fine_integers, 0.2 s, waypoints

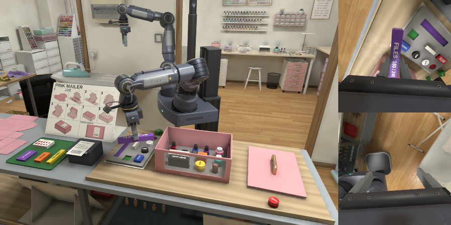R 345 -342 433, 0 0 -100, 0 -100 0, 110. L 417 545 173, -12 1 -99, -1 -100 -1, 21. Base. Camera 520 1418 655, -25 -88 -40, -96 27 0
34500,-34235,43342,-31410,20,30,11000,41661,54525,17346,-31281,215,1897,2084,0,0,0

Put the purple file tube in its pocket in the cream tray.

34511,-34243,43334,-31401,20,13,11000,42353,52045,16249,-31296,-2383,1923,7,7,-4,-1
